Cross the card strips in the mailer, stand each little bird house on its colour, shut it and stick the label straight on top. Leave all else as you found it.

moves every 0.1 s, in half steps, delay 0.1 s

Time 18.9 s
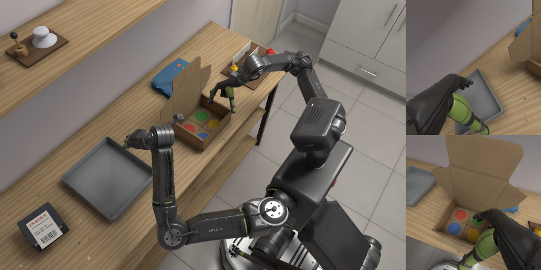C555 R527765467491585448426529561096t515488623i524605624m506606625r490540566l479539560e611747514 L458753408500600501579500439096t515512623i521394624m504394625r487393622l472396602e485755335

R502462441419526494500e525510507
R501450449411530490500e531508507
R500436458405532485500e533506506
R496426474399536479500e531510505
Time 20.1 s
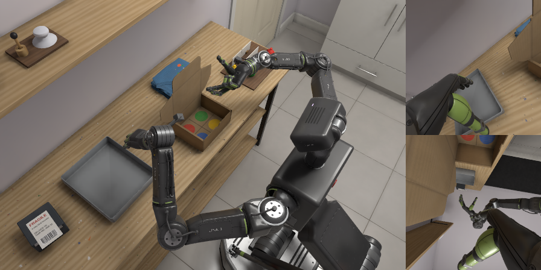C555 R517720472419443482475559423096t515488623i524605624m506606625r490540566l479539560e632751517 L458753408500600501579500439096t515512623i521394624m504394625r487393622l472396602e485754335

R487506661376544472500
R495516678385550479500
R505526689395556485500
R517538688404558488500e498506501
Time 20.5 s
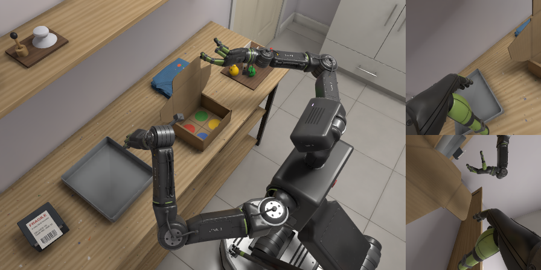C555 R513723511417481552451483414096t515488623i524605624m506606625r490540566l479539560e638753516 L458753408500600501580500439096t515512623i521394624m504394625r487393622l472396602e485755335

R529552675412560488500e496508501
R542566655420556485500e490502501
R552572626424552484500e490500501
R558578597426546483500e488502502
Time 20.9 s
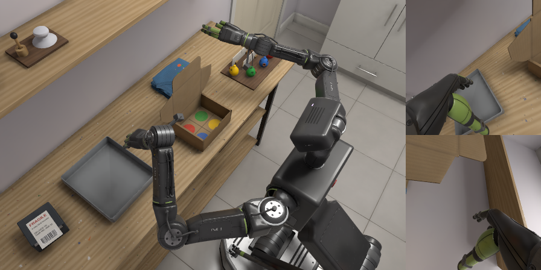C555 R521738551448535578420447470096t515488623i524605624m506606625r490540566l479539560e638753516 L458754408500600501580500439096t515512623i521394624m504394625r487393622l472396602e485755335

R559580569430542484500
R557578547435536485500
R555570527439530486500
R551560509443524486500
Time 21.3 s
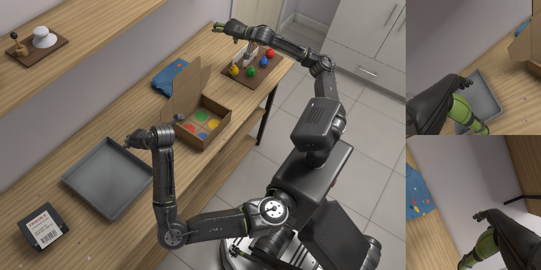C555 R535757567477578558414456525096t515488623i524605624m506606625r490540566l479539560e636754516 L458753408500600501579500439096t515512623i521394624m504394625r487393622l472396602e485755335

R546550498450520486500
R539542490454516487500
R531532486461512489500
R526524483468510491500
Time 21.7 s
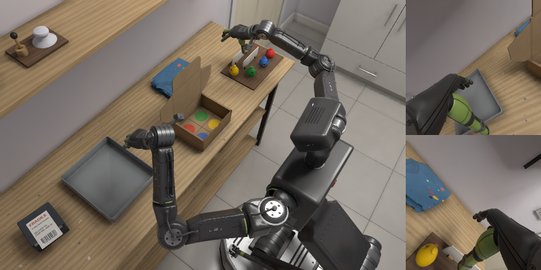C555 R546771566493597524417481552096t515488623i524605624m506606625r490540566l479539560e636753517 L458753408500600501579500439096t515512623i521394624m504394625r487393622l472396602e485755335

R522518485473508494500
R517512486479506494500
R510506491486502496500
R505500494
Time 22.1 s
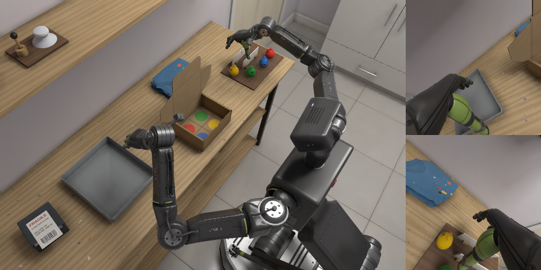C555 R551776562499600503420498560096t515488623i524605624m506606625r490540566l479539560e635753517 L458753408500600501580500439096t515512623i521394624m504394625r487393622l472396602e485755335

hold
R501498497500502500500
hold
hold
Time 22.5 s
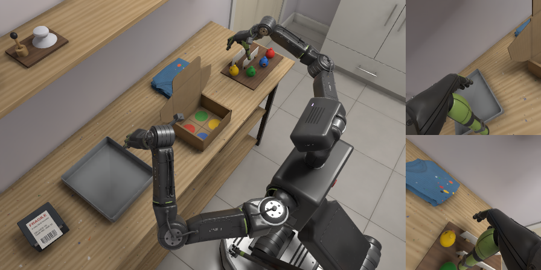C555 R551776562500600500420500560096t515488623i524605624m506606625r490540566l479539560e635753517 L458753408500600501580500439096t515512623i521394624m504394625r487393622l472396602e485755335

hold
hold
R503494497
hold
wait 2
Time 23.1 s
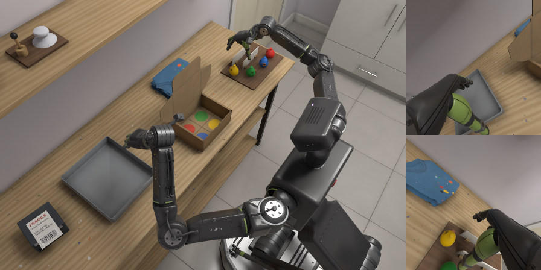C555 R551776562500600500420500561096t515488623i524605624m506606625r490540566l479539560e635753517 L458753408500600501579500439096t515512623i521394624m504394625r487393622l472396602e485755335

R506500519t500508501i500489501m500492500
R511506543500498500500t500512501i500485501m500488500
R515510562t500513501i500486500m500488500
R520510571t500512500i500489500m500488500
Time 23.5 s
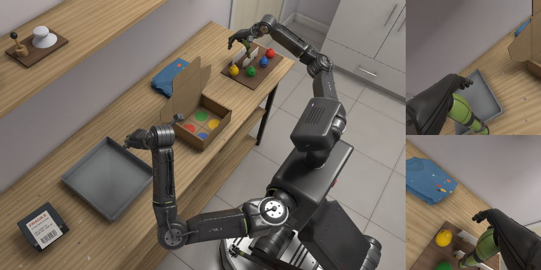C555 R552777566500600500420500560088t515494624i524596626m506600625r490540566l479539560e634754517 L458753408500600501579500439096t515512623i521394624m504394625r487393622l472396602e485755335

R517510560t500513500i500488500m500488500
R511506543t500513500i500487500m500488500
R507500521t500513500i500488500m500488500
Rt500511500i500488500m500488500
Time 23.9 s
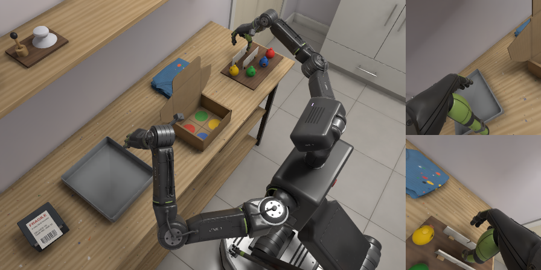C555 R556779580500600499420500560058t515510624i524580625m506585625r490540566l479539560e627753517 L458753408500600501579500439096t515512623i521394624m504394625r487393622l472396602e485755335

Rt500510500i500489500m500488500
Rt500509500i500495500m500489500
Rt500508500i500497500m500495500
R501508497t500503500i500499500m500496500
